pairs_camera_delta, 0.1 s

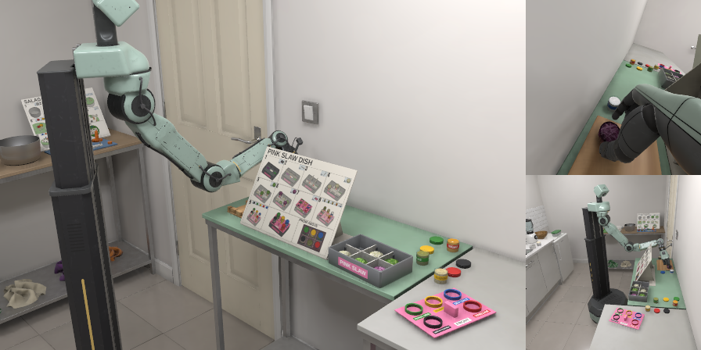R 219 70 2335, 31 81 50, 65 20 -73, 34, tips 19 19 149, 19 93 150, 8 52 89, -13 49 80. Base. Camera 891, -4 -94 -33

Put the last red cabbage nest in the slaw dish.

position x=+0 y=+8 z=+3 rotation rx=+0.1 ry=+0.0 rz=-0.2 grip=+1 thumb thumb_x=+0 thumb_y=+0 thumb_z=+0 index index_x=+0 index_y=+0 index_z=+0 middle middle_x=+0 middle_y=+0 middle_z=+0 ring ring_x=+0 ring_y=+0 ring_z=+0 | base forward=+0 left=+0 turn_left=+0.0
